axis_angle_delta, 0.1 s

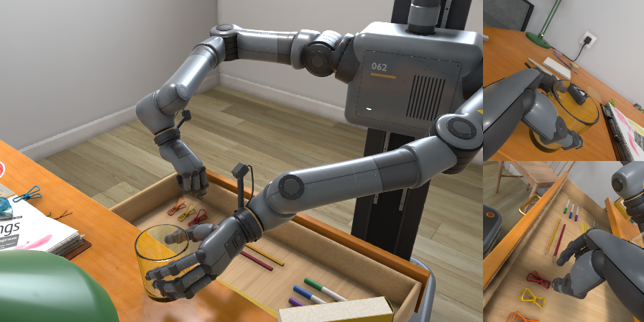R 448 -413 791, 0 1 -100, 33 94 1, 12, tips 17 27 124, 25 66 125, 6 44 75, -13 40 67. L 750 -263 888, 35 -87 -35, -93 -38 0, 81, tips 17 2 124, 28 -97 125, 6 -95 124, -17 -92 121. Camera 1176 106 1404, -76 -40 -51, -46 89 0

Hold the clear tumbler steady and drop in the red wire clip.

right position: 0.0 0.0 0.0; gripper: 1.2; thumb: 0.0 0.0 0.0; index: 0.0 0.0 0.0; middle: 0.0 0.0 0.0; ring: 0.0 0.0 0.0
left position: 0.1 0.6 0.0; gripper: 6.6; thumb: 0.0 -1.0 0.1; index: 0.0 0.5 0.1; middle: 0.0 0.3 0.0; ring: 0.0 0.3 0.0
